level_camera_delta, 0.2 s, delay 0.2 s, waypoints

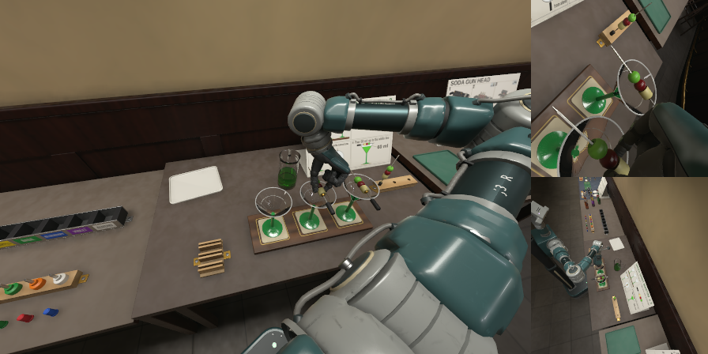R 154 397 340, -15 94 -30, 95 21 21, 6, tips 15 32 124, 15 62 125, 7 45 63, -10 42 56, -22 41 51. Base. Head -38 46. Camera 1419, 0 72 70, 100 0 0

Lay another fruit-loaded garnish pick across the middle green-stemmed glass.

R502518499501500501494t501511497i501490497m500499501r500500500l500500500 B500500500 E501500
